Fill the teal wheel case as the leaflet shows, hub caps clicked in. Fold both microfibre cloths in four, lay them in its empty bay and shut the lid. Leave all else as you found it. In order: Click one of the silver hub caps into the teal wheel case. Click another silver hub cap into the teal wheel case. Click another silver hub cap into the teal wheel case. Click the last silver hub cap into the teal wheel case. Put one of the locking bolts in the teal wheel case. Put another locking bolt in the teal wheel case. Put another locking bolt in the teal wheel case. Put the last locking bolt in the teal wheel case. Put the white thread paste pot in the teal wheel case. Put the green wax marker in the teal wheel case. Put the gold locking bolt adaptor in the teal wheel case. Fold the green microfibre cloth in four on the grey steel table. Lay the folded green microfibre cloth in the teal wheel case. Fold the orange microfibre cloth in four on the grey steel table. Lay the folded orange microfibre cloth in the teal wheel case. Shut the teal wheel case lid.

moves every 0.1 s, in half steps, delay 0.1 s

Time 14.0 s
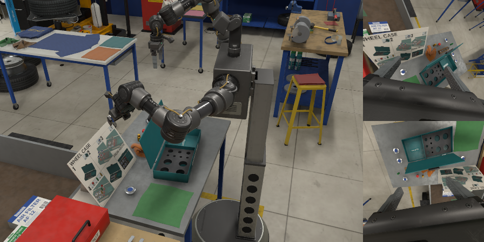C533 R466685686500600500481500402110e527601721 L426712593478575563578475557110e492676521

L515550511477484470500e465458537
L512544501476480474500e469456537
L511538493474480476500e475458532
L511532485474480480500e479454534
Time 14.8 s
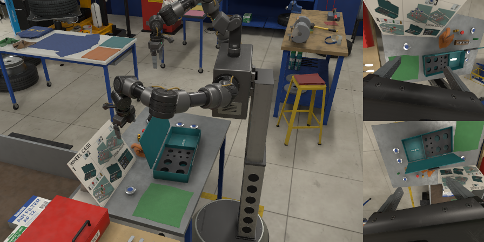C533 R466685686500600500481500402110e527602721 L430731593497596529546476585110e481659534

L505506463477480494500e496464522
L505504463479480494500e498466520
L503500466482482496500e500466520
L503500470484486497500e501474516
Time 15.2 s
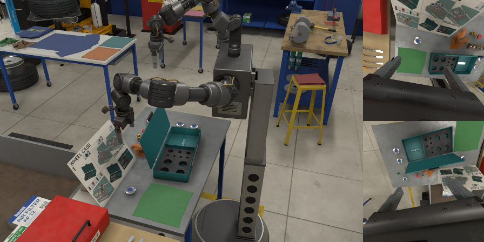C533 R466685686500600500481500402110e527601721 L431733585499599513531488594110e480651539

L504498474488488499500e501480514
L504496476490488499500e501482510
L502496482492492499500e499486510
L501498488494494499500e499490508
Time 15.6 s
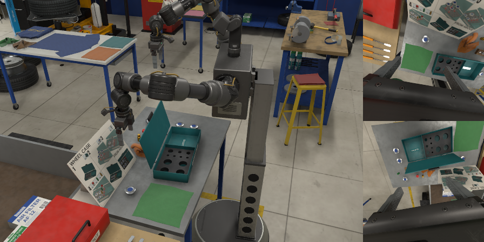C533 R466685686500600500481500402110e527602721 L432732579500600503522497598110e480647542

L501500494496496500500
L500498498
hold
hold
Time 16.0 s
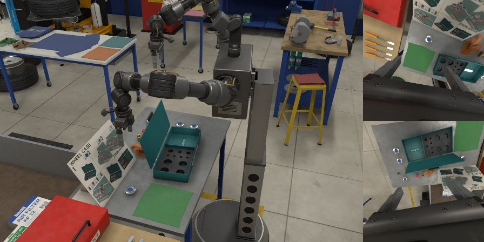C533 R466685686500600500481500402110e527601721 L432732577500600500519500598110e480645543

hold
L498520504
L497542508500500500494
L497568512e476548498
L495582514500500500491e470560501
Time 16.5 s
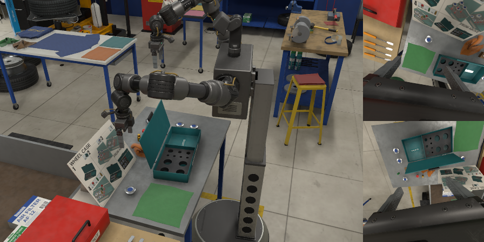C533 R466685686500600500481500402110e527601721 L432736578500600500519500598110e479647543

L495590514e470570501
L493590515500500500496e470564507
L495590514e472570506
L495590516500500500497e475570508
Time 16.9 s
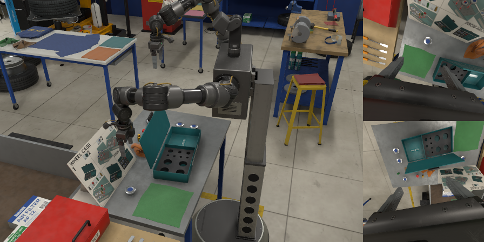C533 R466685686500600500481500402110e527602721 L431754581501600500519500598097e472661544

L495590516
L493590517500500502496
L495590516
L495590514502500502496
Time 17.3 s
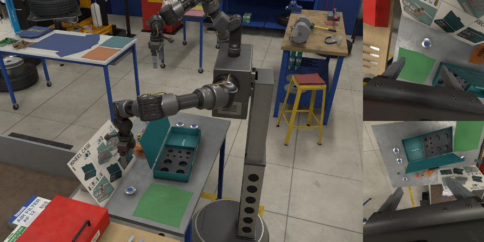C533 R466685686500600500481500402110e527601721 L430773584501600500519500598090e467674547

L495590510
L497590508500502500495e488566521
L499592506
L496590504500500502497
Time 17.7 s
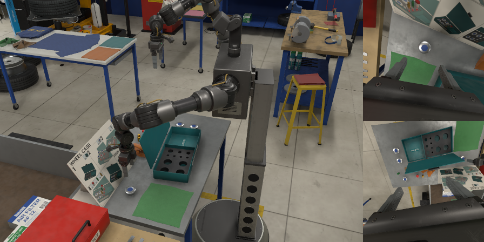C533 R466685686500600500481500402110e527601721 L429792587501600500519500598081e464687551

L496584504
L498578504
L498560504
L498542502
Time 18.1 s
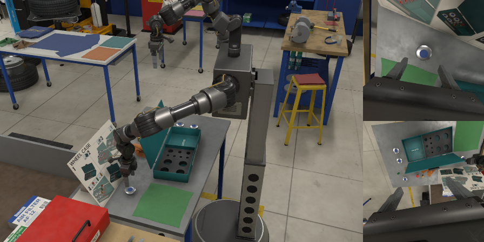C533 R466685686500600500481500402110e527602721 L428810588500600500519500598078e462700556

L500520502
L500506500500500500497
L500500500
hold
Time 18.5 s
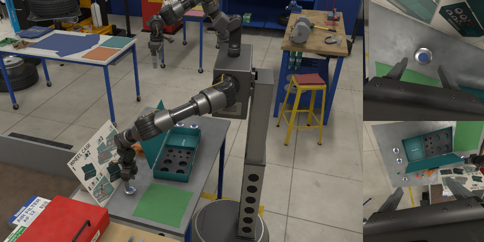C533 R466685686500600500481500402110e527602721 L428816588500600500519500598075e462704558

hold
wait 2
L498508500
L496518498500500500497
L496528498
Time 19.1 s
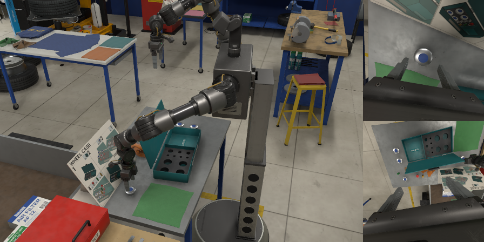C533 R466685686500600500481500402110e527602721 L428817588500600500519500598075e462704559

L494534501e496520520
L496538500
L496536500
L500530500
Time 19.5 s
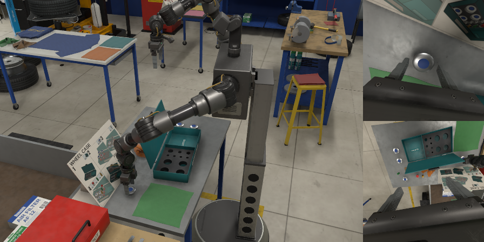C533 R466685686500600500481500402110e528602721 L426824588500600500519500598072e461709563

L502520500
L500508500
hold
hold
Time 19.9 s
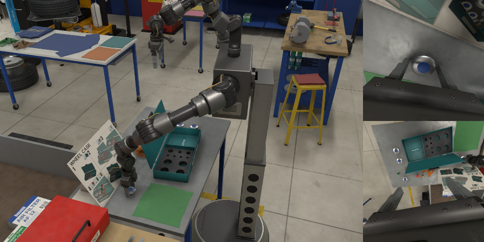C533 R466685686500600500481500402110e528602721 L426828588500600500519500598072e462713564

L500500500
hold
L500500500500500500460
L500500500500500500460
L500500500500500500460
hold
L502498500500500500460
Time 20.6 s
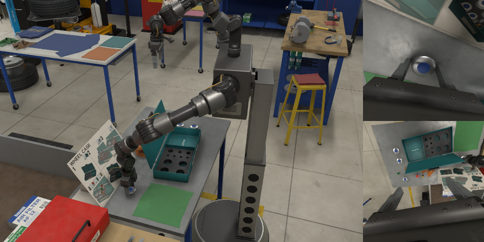C533 R466685686500600500481500402110e528602721 L426828588500600500519500598058e462713565

L502498500500500500490
L500500500500500500490
L500500502500500500490
hold
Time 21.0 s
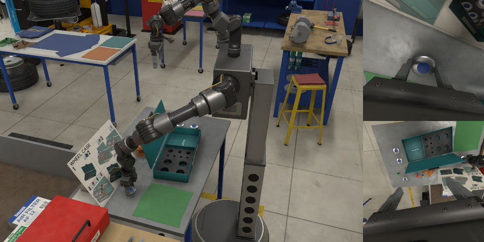C533 R466685686500600500481500402110e528602721 L426828588500600500519500598056e462713564

hold
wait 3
L500480500
L502456500
L512434499498498502500
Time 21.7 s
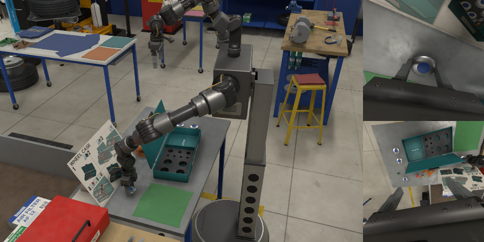C533 R466685686500600500481500402110e528602721 L426827588500600500519500598056e462712564

L526426498e506440455
L552434495e514446449
L572450492e523462444
L584464493e527476445
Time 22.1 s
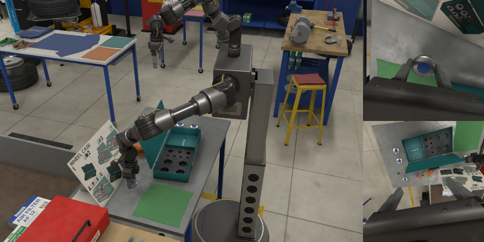C533 R466685686500600500481500402110e528602721 L432813588499600499518501598056e463701555

L586472492e528480449
L586476500e524484458
L585476513e518492472
L579478533e502492496
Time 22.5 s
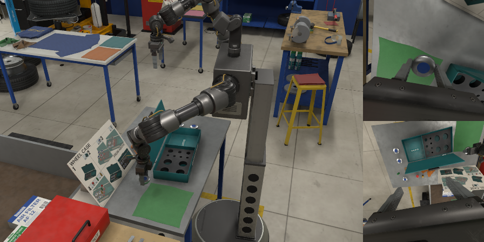C533 R466685686500600500481500402110e527602721 L449806586499600500518501598056e469697544

L569482552e487500517
L551488572e470508549
L535496583e462514566
L524498588e459514578
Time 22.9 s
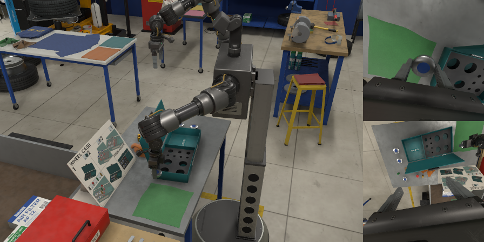C533 R466685686500600500481500402110e527601721 L464802596499600499518501598056e467696547

L520500591e459514586
L518500585e465512583
L515500579e474520575
L512500563e497556538
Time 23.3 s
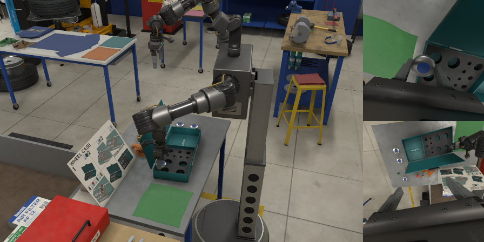C533 R466685686500600500481500402110e527602721 L468802614499600499518501598056e459699564

L510500543e517584507
L504500518e519566492
hold
hold
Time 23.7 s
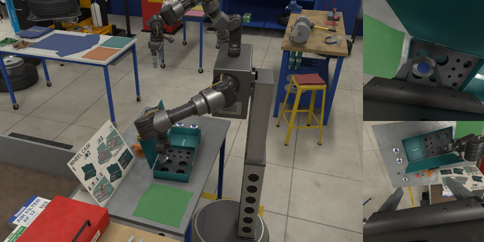C533 R466685687500600500481500402110e527601721 L470802624500600499518501598056e460712569

hold
hold
hold
L502512500500502500500
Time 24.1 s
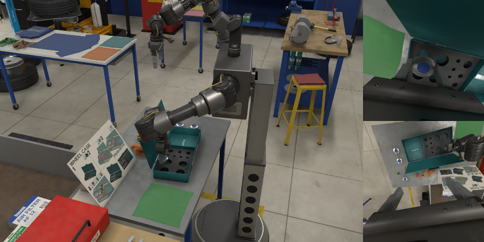C533 R466685686500600500481500402110e527602721 L470802624499600499518501598056e460712569

L504524500500506500500e502510502
L506538499502508500500e504514504
L506548499502508500500
L506552499
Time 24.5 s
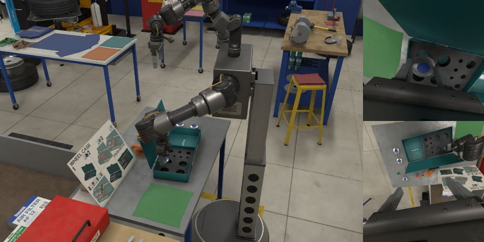C533 R466685686500600500481500402110e527601721 L470807624499600500522500598056e461714569

L504550502500502500500
L500540500500502500500
L500526500
L500512500
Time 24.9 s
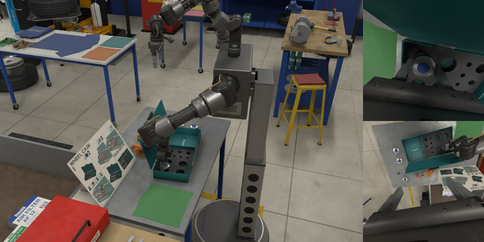C533 R466685686500600500481500402110e527601721 L471816624500600500524500597056e463721570

L500504500
hold
hold
L500500500
L500502500
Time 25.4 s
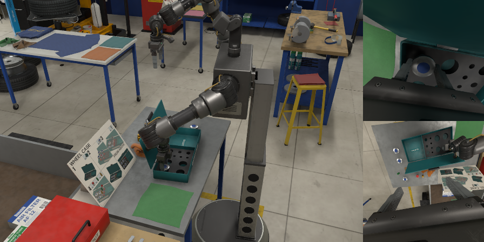C533 R466685686500600500481500402110e527601721 L471819624500600500525500597056e464722570

L500504500
L500506500
L502508500
L502510500
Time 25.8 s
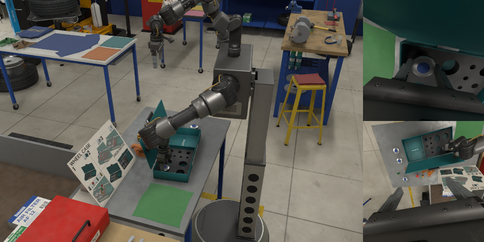C533 R466685686500600500481500402110e527601721 L471820624500600500525500597056e464722570

L500508500
L500508500
L500508500
L500510500
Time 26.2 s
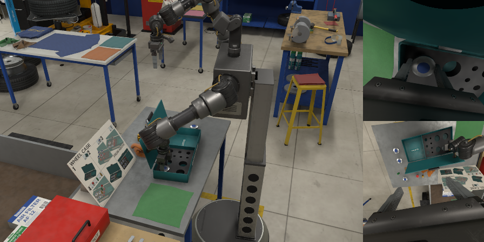C533 R466685686500600500481500402110e527601721 L471822624500600500524500597056e464724570

L500510500
L500500500
hold
hold
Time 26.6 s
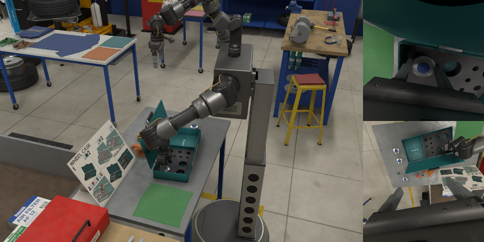C533 R466685686500600500481500402110e527601721 L471822624500600500525500597056e464724570

hold
hold
hold
hold
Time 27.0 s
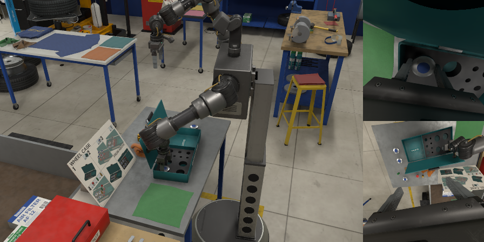C533 R466685686500600500481500402110e527602721 L471822624500600500525500597056e464724570

L500502502
L500504502
L500506502
L500508500
L500510500
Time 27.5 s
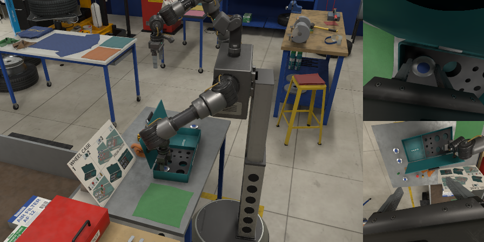C533 R466685686500600500481500402110e527601721 L471822624500600500525500597056e464724570

L502512500
L502514500
L502516500
L502518500
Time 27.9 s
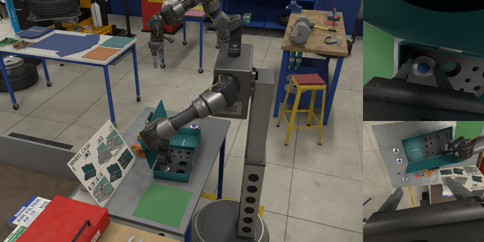C533 R466685686500600500481500402110e527601721 L471822624500600500525500597056e465724570

L502520500
L502522500
L502524500
L502526500
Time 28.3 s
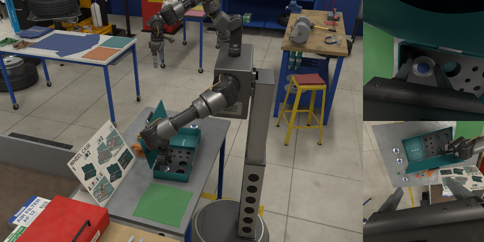C533 R466685686500600500481500402110e527601721 L471822624500600500525500597056e465724570

L498502500
L500502500
hold
hold
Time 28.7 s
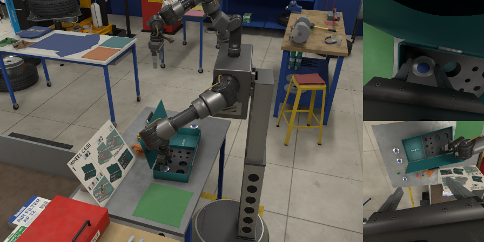C533 R466685687500600500481500402110e527602721 L471822624500600500525500597056e465724570

hold
hold
R498502500
L500502502
